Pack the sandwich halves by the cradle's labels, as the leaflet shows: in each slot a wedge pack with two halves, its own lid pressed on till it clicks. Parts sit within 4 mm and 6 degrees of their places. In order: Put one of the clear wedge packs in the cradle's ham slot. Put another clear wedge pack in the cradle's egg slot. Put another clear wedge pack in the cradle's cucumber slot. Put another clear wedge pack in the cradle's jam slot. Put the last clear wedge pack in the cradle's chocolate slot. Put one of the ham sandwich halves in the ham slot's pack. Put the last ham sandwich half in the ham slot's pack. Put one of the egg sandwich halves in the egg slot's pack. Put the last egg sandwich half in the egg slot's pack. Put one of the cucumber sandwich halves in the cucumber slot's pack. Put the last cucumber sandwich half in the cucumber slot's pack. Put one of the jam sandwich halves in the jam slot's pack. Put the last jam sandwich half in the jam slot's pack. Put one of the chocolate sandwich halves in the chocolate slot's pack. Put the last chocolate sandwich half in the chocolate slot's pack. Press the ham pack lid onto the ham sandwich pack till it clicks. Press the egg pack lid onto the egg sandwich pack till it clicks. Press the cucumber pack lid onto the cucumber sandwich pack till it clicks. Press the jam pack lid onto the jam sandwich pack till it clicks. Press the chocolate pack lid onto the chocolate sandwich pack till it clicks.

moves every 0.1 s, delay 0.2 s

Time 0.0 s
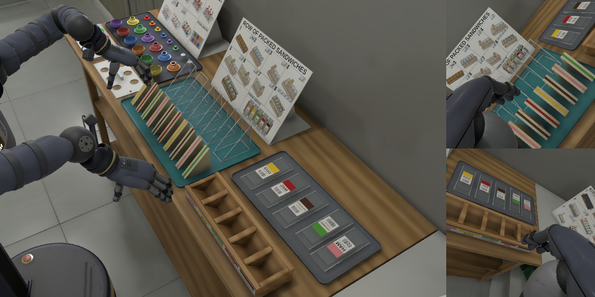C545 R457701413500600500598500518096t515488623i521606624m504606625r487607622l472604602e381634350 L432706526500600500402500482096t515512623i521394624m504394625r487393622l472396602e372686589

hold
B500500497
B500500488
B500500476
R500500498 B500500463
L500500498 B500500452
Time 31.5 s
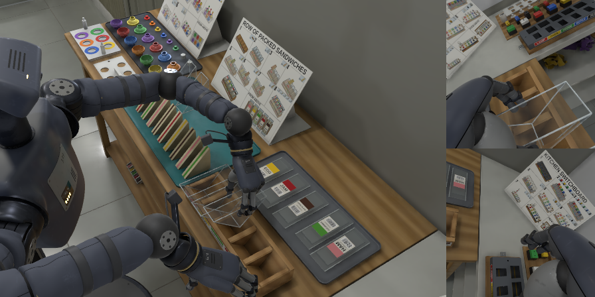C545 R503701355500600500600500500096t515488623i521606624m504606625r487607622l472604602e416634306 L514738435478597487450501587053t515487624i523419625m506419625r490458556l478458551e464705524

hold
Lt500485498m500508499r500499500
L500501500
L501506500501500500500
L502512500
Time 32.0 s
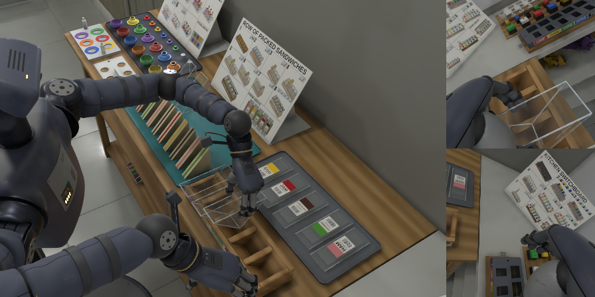C545 R503701355500600500600500500096t515488623i521606624m504606625r487607622l472604602e416634306 L514738435478597487450501586053t515487624i523419625m506419625r490457556l478458551e464705524

L501518500
L500522500e498506500
L500523500
L500521500t500489499i500506499m500506499
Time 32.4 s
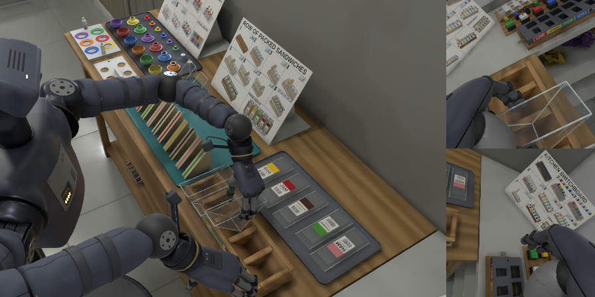C545 R503701355500600500600500500096t515488623i521606624m504606625r487607622l472604602e416634306 L514745435478597488450500587053t515487624i524419625m507419625r490457556l478458551e464707523

L499517500t500496500i500502500m500502500
L500510500t500501500i500499500m500499500
L500505500t500502500i500497500m500498500
Lt500503500i500496500m500497500
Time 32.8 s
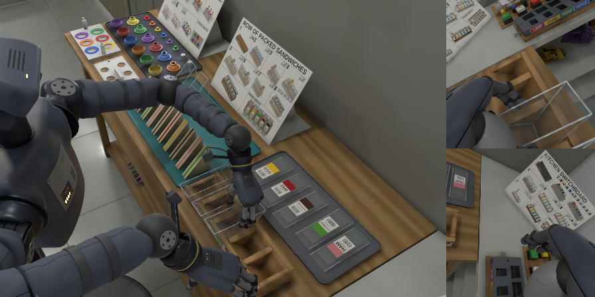C545 R503701355500600500600500500096t515488623i521606624m504606625r487607622l472604602e416634306 L514753435478597487450500587054t514488624i524419625m507419625r490457556l478458551e463710523

Lt500504500i500496500m500496500
Lr500501501l500501501
Lr500500503
Lr500500503l500501501
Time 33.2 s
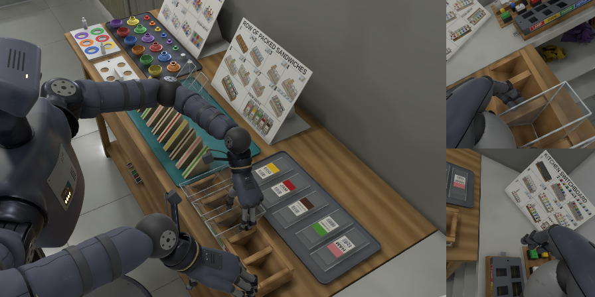C545 R503701355500600500600500500096t515488623i521606624m504606625r487607622l472604602e416634306 L514753435478597487450500586062t514492624i524414625m507415625r490457556l478458551e463711523

L500498501r500500503l500500501
L500491501l500500501
L499483504t501504500i500496500m500496500r500500502l500500501
L495477518502500498500r500500502l501502503
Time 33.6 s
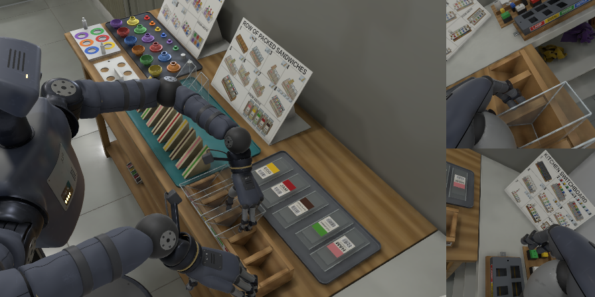C545 R503701355500600500600500500096t515488623i521606624m504606625r487607622l472604602e416634306 L514753435478597487450500586064t514493624i524414625m507414625r490457560l478459552e463710523

L490476533503500496500l501501503
L486484546504500494500r500500502
L484493553504500494500r500500502l500500502
L483499555504500494500e463489538
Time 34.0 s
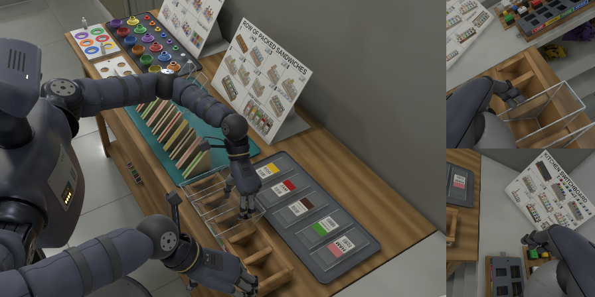C545 R503701355500600500600500500096t515488623i521606624m504606625r487607622l472604602e416634306 L512744445482598490450500586071t515496624i524410625m507410625r490457562l478460555e457705533

L484500553504500493500r500501501l500500502
L484499553504500493500r500501501
L484500553504500494500l500500502
L484500554505500494500r500501501
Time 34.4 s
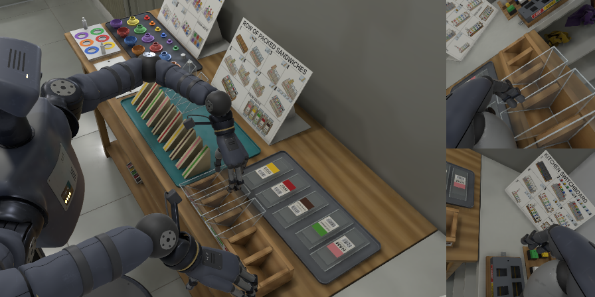C545 R503701355500600500600500500096t515488623i521606624m504606625r487607622l472604602e416634306 L505743468493600496449500586072t515497624i524410625m507410625r490458564l478460557e439701549

L484500554505500493500l501500501
L484499553504500493500r500501501
L484499553504500494500r500501501l501501501
L484499554504500494500
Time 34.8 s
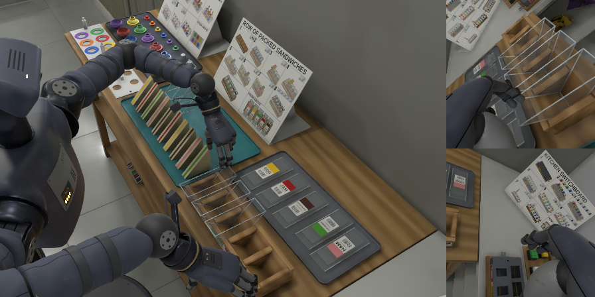C545 R503701355500600500600500500096t515488623i521606624m504606625r487607622l472604602e416634306 L499743492504600502449500586072t515497624i524410625m507410625r490459565l479460559e420695558

L484500554504500493500
L484500554505500493500
L484500554505500494500
L484500554504500494500
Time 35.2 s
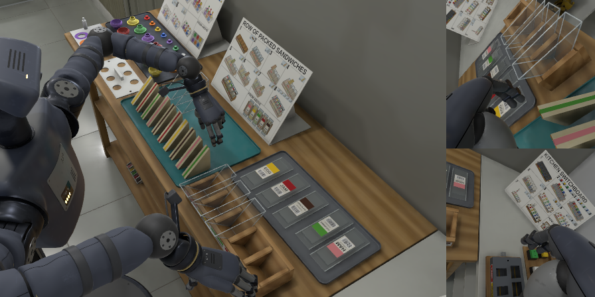C545 R503701355500600500600500500096t515488623i521606624m504606625r487607622l472604602e416634306 L493743515514599508449500586072t515497624i524410625m507410625r490460566l479461560e401687562

L484500553504500493500
L484500553505500493500e472489497
L484500554505500493500e475492496
L485500554504500493500e479494496
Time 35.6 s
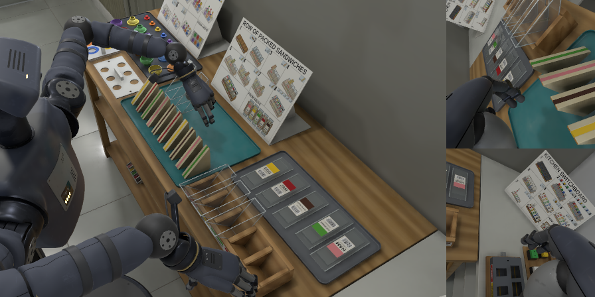C545 R503701355500600500600500500096t515488623i521606624m504606625r487607622l472604602e416634306 L486742539524596514449500586072t515497624i524410625m507410625r490460566l479461560e387679561

L484501554505500494500
L485499554505501493500
L484501554505500493500
L484505551504500493500
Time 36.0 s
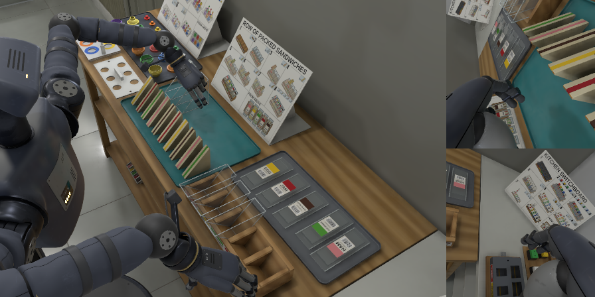C545 R503701355500600500600500500096t515488623i521606624m504606625r487607622l472604602e416634306 L480742562533592521449499586072t515497624i524410625m507410625r490460566l479461560e379678560

L486508546504500494500
L492513530
L497516513502500499500
L499512503
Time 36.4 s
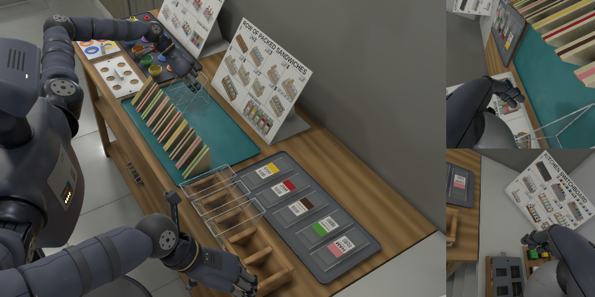C545 R503701355500600500600500500096t515488623i521606624m504606625r487607622l472604602e416634306 L474744583542587525449500586072t515497624i524410625m507410625r490460566l479461560e378680560

hold
L500500499500500500500
hold
L500501500
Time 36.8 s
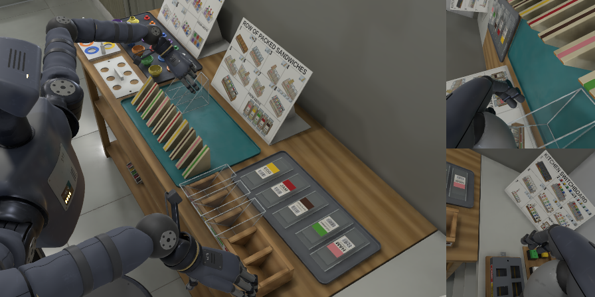C545 R503701355500600500600500500096t515488623i521606624m504606625r487607622l472604602e416634306 L474748585543587526449499586072t515497624i524410625m507410625r490460566l479461560e378680560

L502506501
L503513501
L504521501
L505525502499500499500t500495500i500505500m500504500
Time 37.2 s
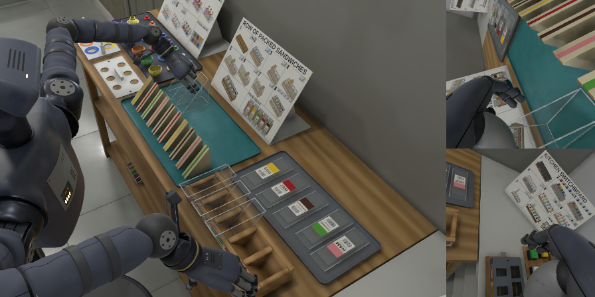C545 R503701355500600500600500500096t515488623i521606624m504606625r487607622l472604602e416634306 L474750585543587526449499586072t515497624i524410625m507410625r490460566l479461560e380681560

L505522503t500489500i500511500m500511500
L503516502t500495500i500502500m500502500l500500499
L501509500t500498500i500502500m500502500l500499500
L500502500t499500500i500501500m500501500
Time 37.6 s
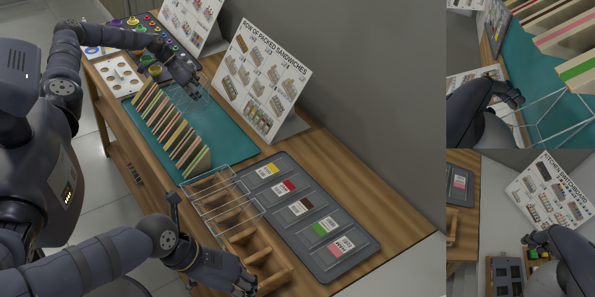C545 R503701355500600500600500500096t515488623i521606624m504606625r487607622l472604602e416634306 L476760586543587525449501586058t515490624i524417625m507417625r490460566l479461560e385684561

Lt500493500i500506500m499506499r500500499l500500499
Lt500497500i500503500m500503500r499500500l500501500
Lt500499500i500501500m500501500
Lt500495500i500502500m500502500
